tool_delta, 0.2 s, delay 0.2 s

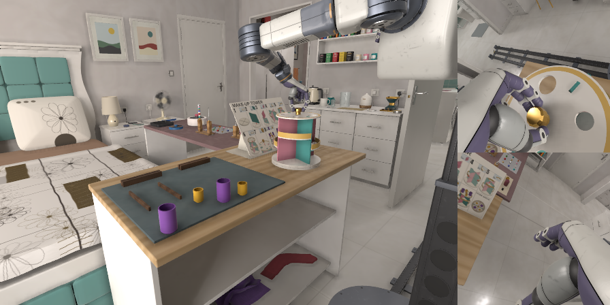R 728 -140 1246, 0 100 0, -51 0 86, 96, tips 15 -12 123, 21 106 124, 4 106 125, -13 107 122, -28 104 102. L 306 152 1151, -1 100 -1, -100 -1 -9, 26, tips 15 -26 124, 24 -67 125, 6 -67 126, -10 -40 65, -21 -39 60. Base. Camera 403, -1 29 96, 100 3 0

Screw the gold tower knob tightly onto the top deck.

R500500500 L500499499501499465482t501481494i498507498m499508497r500500497l501500497 B500500500
